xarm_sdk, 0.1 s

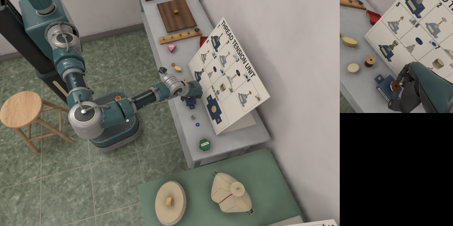R 466 -449 843, 0 0 -100, 99 13 0, 14, tips 17 26 106, 17 66 108, 7 44 74, -10 40 66, -22 39 59. Base. Camera 194 -883 1690, 16 42 -89, 90 -43 -5
arm.set_servo_cartesian([465.5, -448.8, 842.8, -179.9, -0.2, 97.4])
arm.set_gripper_position(126)
arm.move_thumb(17.1, 25.6, 106.3)
arm.move_index(17.4, 65.8, 107.5)
arm.move_middle(6.5, 43.7, 73.8)
arm.move_ring(-9.9, 40.4, 65.6)
arm.move_little(-21.6, 39.3, 59.3)
base.move(0.0, 0.0, 0.0)

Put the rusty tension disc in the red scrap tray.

arm.set_servo_cartesian([465.5, -448.8, 842.7, -179.9, -0.2, 97.4])
arm.set_gripper_position(122)
arm.move_thumb(17.1, 25.7, 105.8)
arm.move_index(17.4, 63.6, 107.3)
arm.move_middle(6.5, 43.7, 73.9)
arm.move_ring(-9.9, 40.3, 65.5)
arm.move_little(-21.3, 39.4, 59.4)
base.move(0.2, 0.0, 0.0)
